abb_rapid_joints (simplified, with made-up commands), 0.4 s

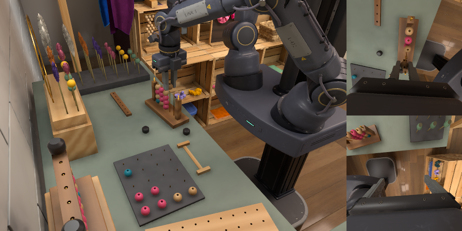R joints 15 -19 -13 116 -23 74 -23, 230 -403 251, 0 0 -100, 0 -100 0, 110. L joints -37 53 17 82 -29 66 -14, 391 -143 145, 0 0 -100, -99 -17 0, 21. Torso joints 481. Base. Camera 737 580 612, -36 -72 -60, -90 44 1
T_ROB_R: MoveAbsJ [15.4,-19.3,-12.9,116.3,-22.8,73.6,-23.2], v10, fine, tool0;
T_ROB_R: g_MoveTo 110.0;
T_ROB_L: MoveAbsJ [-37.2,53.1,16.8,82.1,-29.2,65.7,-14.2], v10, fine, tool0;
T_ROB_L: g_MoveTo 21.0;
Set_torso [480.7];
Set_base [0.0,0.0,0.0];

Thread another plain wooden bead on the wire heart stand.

T_ROB_R: MoveAbsJ [15.4,-19.4,-12.8,116.3,-22.8,73.7,-23.2], v10, fine, tool0;
T_ROB_L: MoveAbsJ [-38.4,54.0,17.1,80.9,-29.0,65.9,-13.2], v40, fine, tool0;
T_ROB_L: g_MoveTo 14.5;
